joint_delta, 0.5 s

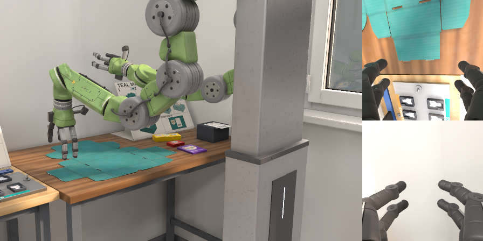R joints -15 -10 61 50 82 13 3, 744 -65 1197, 98 7 21, 9 -99 -7, 51, tips 18 -34 146, 18 34 146, -18 34 146, -18 -34 146. L joints 13 -9 47 73 52 -125 22, 531 270 924, 22 -8 -97, -95 19 -23, 116, tips 18 66 147, 18 -66 147, -18 -66 147, -18 66 147. Torso joints 777. Base. Camera -719 1044 1324, 66 -73 -21, -74 -67 2

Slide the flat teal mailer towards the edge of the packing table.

R572623242665374166349501t500500500i500500500m500500500r500500500 L459575415485455594230501t500500500i500500500m500500500r500500500 B500500500
